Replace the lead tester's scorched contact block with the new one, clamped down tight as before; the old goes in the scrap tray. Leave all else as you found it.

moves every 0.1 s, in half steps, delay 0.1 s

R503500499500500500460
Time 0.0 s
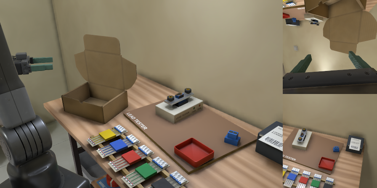C526 R411582498595508531469508595110e390508434

R507498499505500503460
R514496498512502508460
R530494496526504516500
R546490497543504527465
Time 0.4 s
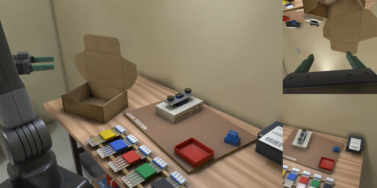C526 R412582498595509530469503595095e392507433

R560486495556508535500
R570486493565512541500
R573484494568516543500
R574484493568520543500
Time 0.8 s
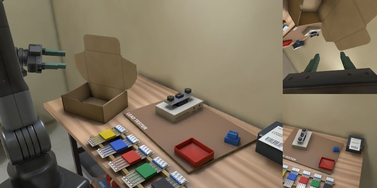C526 R426579497593522530483453587060e403505423

R571484494568522543500
R571484494568524543500
R573482494567528545500
R573482494566532544500
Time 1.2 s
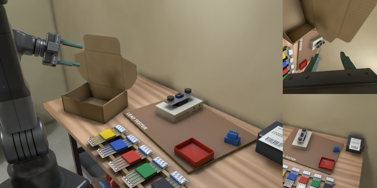C526 R440576496589535529513419557060e413505408

R571484494564534543500
R571484494562536542500
R571484494560540541500
R571482495560544541500
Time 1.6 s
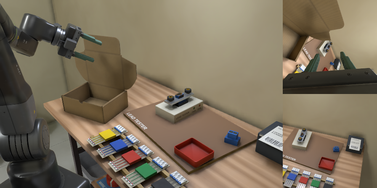C526 R458572494581552528554416500060e413506395

R571482495558546540500
R571484495556548541500
R571484495554550541500
R572482496552552540500
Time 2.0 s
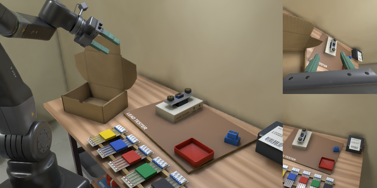C526 R473568493572564526566447447060e407507393

R572484496549556541500
R571484495548558540500
R569488495544560538500
R564494495542562537500
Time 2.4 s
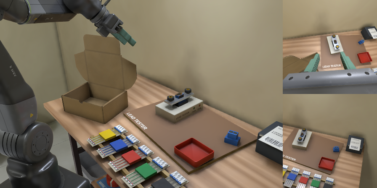C526 R489564492561575524544492411060e404505401

R559510497540564536500
R553530496536566537500
R546548495534566536500
R540560494532568535500
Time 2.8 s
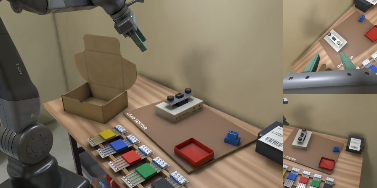C526 R501568491549585520495526404060e408504412

R536564495530572534500
R535566496526572534500
R536568495524572533500
R537566495522574532500
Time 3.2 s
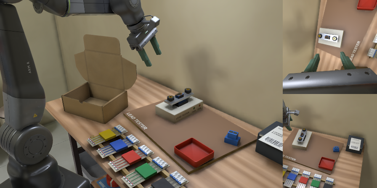C526 R509583490535592517440536429060e417505424

R533560496517572530500
R529554496512564526500
R521542497509548518500
R512526497506532511500
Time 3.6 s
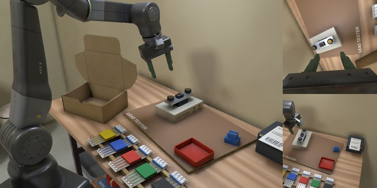C526 R516594489524596514409527468060e429508433

R505512498504518506500
hold
hold
hold
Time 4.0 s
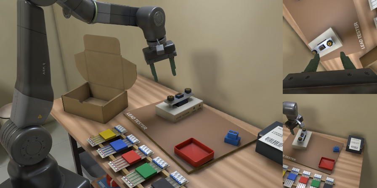C526 R518598489520597513404522484060e433509436

hold
hold
R496496498
hold
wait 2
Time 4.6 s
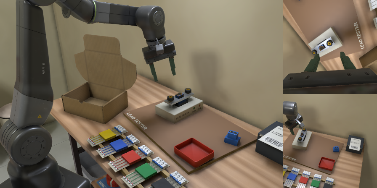C526 R518598489520597513404522484060e432509435

R500504500499506502479
R503512499499514506500
R507526499499526511500
R510536498499538517500
R512546499497548521500
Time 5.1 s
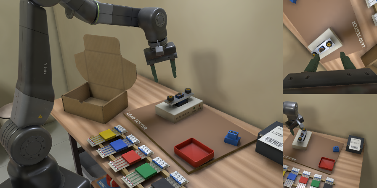C526 R518600489518598512402519491060e435510438

R513550500495554520500
R513548500494552517500
R512540499493544515500
R507526499495532511500
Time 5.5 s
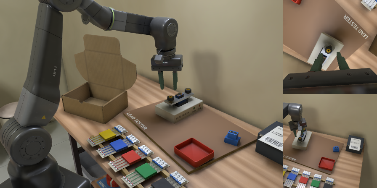C526 R522611489505600503405504531039e445515445

R503516499497520505500
R499506497497508501500
hold
hold
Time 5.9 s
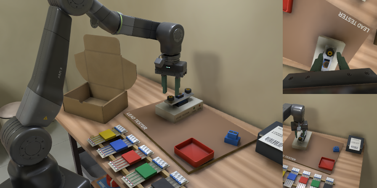C526 R523616489500600500412500547039e450518448

hold
R498506499
R498514499502502501500
R498522499
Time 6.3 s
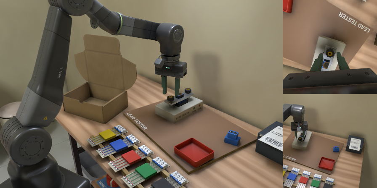C526 R523617489500600500412500547039e450518449

R498524499
R498520499
R496512498
R496504498
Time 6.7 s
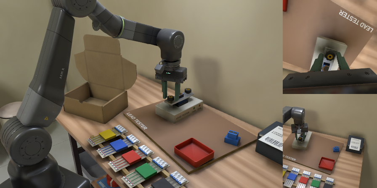C526 R523622489500600500412500547039e452519450

R498500499
R498500499500500500480
hold
R498498499
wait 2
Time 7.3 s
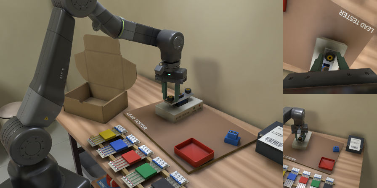C526 R523622488499600500412499547029e452519450

hold
hold
R498498499500500500493
R498498499500500500504
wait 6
R498498499501454498500
R498498499501408498500
R498498499500390500500
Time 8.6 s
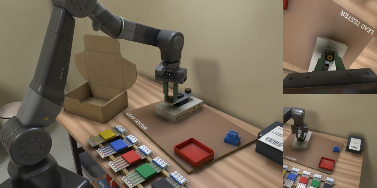C526 R523622488499600500407500535025e452519450

R500498500500388500500
R500498500502388501500
R500498500502388501500
R500498500502388501500
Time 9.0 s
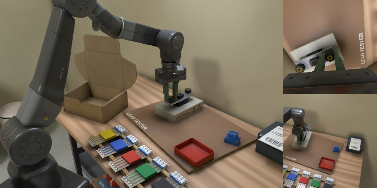C526 R523622488500600500411500455025e452519450

R500498500502390501500
R500498500502390501500
R500498500502388501500
R500498500502388501500
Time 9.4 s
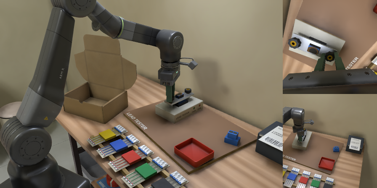C526 R523622488500600500473500404025e452519450

R500498500502388501500
R500498500502388501500
R500498500502388501500
R500498500502390501500
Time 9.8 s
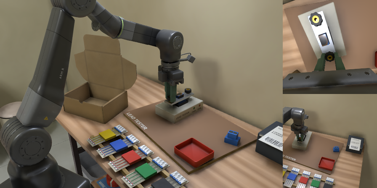C526 R523622488500600500554500416025e451519450

R500498500502390501500
R499498502502388501500
R499498502501388503500
R499498502501388503500
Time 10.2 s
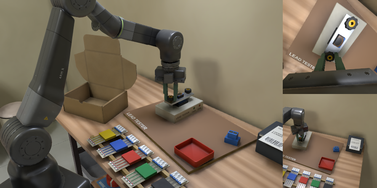C526 R523622488501600500599499484025e451519450

R499498502502388501500
R499498502502390501500
R499498502502390501500
R499498502501388503500
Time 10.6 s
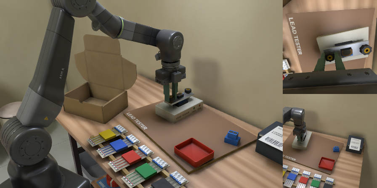C526 R523622488500600500584500554025e451519450

R497498501501388503500
R497498501502388501500
R498498499500392500510
R498498499500412500508
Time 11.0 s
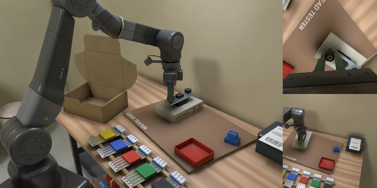C526 R523622488500600500506500600025e452519450

R498498499502436501500
R498498499500466500500
R498498499500488500500
hold
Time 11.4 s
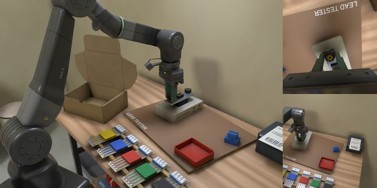C526 R523622488500600500458500591033e452519450

hold
hold
hold
R498498499500546500500
R498498499500594500500
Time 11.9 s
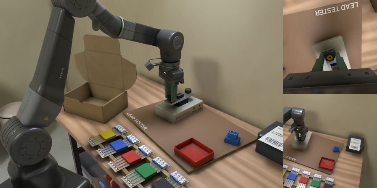C526 R523622488500600500457500590033e452519450

R498500499500610500500
R498500499500610500500
R498498499500612500500
R498498499500612500500
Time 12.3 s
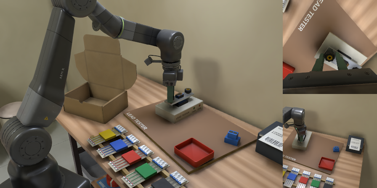C526 R523622488500600500521500598033e452519450

R498498499500612500500
R498498499498612499500
R498498499498612499500
R496498500500610500500
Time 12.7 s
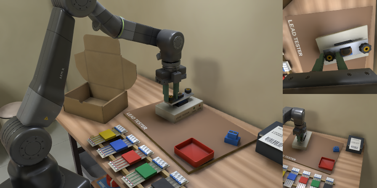C526 R523622488500600500587500550033e452519450

R496498498500610500500
R498498499500612500500
R498500499500612500500
R498500499500612500500
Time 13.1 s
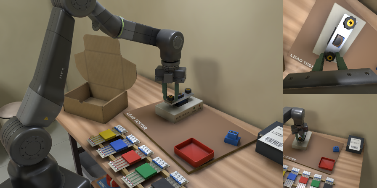C526 R523622488500600500591500459033e452519450

R498498499500612500500
R498498499500610500500
R498498499500610500500
R498498499500612500500
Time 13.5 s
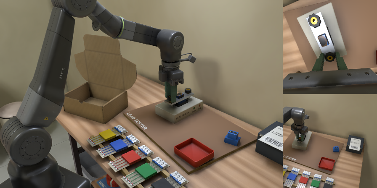C526 R523622488500600500531500405033e452519450

R498498499500612500500
R496498498500612500500
R498498499498612499500
R498498499498610499500
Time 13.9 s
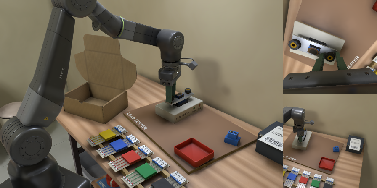C526 R523622488500600500450500413033e452519450

R498500499500610500500
R496498498500612500500
R498498499500612500500
R498498499501606498487
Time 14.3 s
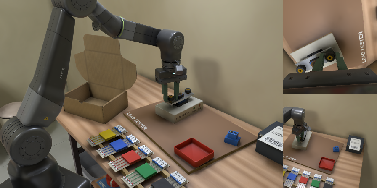C526 R523622488499600500402499479033e452519450

R498498499501580498500
R498498499500548500500
R498500499500522500500
hold
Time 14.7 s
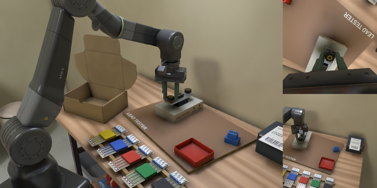C526 R523622488500600500407500537033e452519450

hold
R498498499500492500500
R498498499500454500493
R498498499500412500504
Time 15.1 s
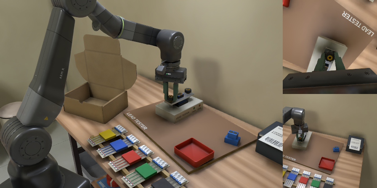C526 R523622488500600500408499540025e452519450

R498498499500392500500
R498498499500388500500
R498498499500388500500
R498498499500390500500
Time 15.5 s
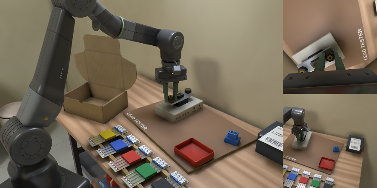C526 R523622488500600500406500466025e452519450

R498498499500390500500
R498498499502388501500
R498498499502388501500
R498498499502388501500
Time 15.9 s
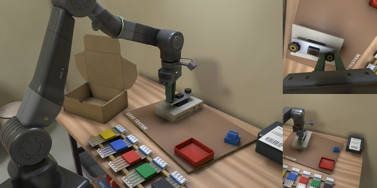C526 R523622488500600500462500408025e451519450

R498498499502388501500
R498498499502388501500
R498498499502390501500
R498498499502390501500
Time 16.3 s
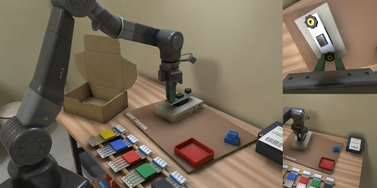C526 R523622488500600500543499410025e451519450

R498498499501388503500
R498498499501388503500
R498498499501388503500
R498498499501388503500
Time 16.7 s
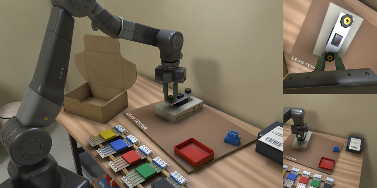C526 R523622488500600500596499471025e451519450

R498498499501388503500
R498498499501390503500
R498498499499390502500
R498498499500388500500
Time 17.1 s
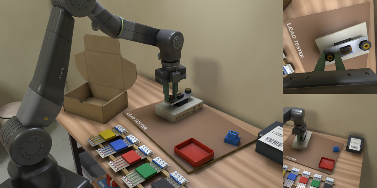C526 R523622488500600500590500543025e451519450

R498498499500388500500
R498498499500388500500
R498498499500388500500
R498498499500394500510
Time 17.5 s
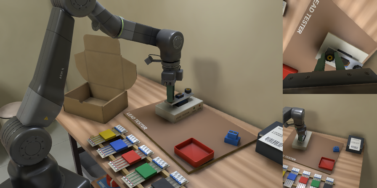C526 R523622488500600500529500596025e451519450

R498498499500420500508
R498498499500452500500
R498498499500478500500
hold
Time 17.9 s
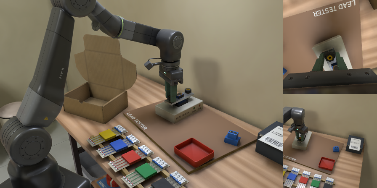C526 R523622488500600500463500593033e451519450

hold
hold
hold
R496498498500546500500
R498500499500592500500
